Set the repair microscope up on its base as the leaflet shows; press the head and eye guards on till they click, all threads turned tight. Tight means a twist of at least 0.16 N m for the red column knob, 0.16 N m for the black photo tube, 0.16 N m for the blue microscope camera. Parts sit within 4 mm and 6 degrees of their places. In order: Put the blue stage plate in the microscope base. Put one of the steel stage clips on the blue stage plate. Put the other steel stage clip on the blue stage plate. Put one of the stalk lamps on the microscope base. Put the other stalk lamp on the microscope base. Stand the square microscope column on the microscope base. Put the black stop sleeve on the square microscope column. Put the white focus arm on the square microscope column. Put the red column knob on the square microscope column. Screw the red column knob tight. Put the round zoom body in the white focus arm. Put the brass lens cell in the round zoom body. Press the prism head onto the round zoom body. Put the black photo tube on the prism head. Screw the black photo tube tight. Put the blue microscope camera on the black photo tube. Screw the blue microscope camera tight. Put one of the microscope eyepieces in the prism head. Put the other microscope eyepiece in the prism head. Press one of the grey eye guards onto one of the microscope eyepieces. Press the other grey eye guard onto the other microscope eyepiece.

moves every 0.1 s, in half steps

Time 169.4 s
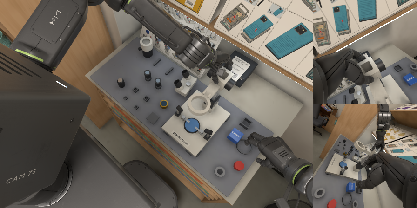C565 R562652284488596523458474587042t513512604i520567605m506567605r491534555l482533550e562609183 L547651346521595479432499426044t513488605i520431605m505431605r492464547l482465542e459575365

hold
hold
L496502500
hold
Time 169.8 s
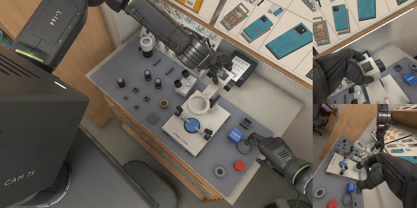C565 R562652284488596523458474587042t513512604i520567605m506567605r491534555l482533550e562610183 L547652346521596479432499426044t513488605i520431605m505431605r492464547l482465542e459576365

hold
hold
hold
hold
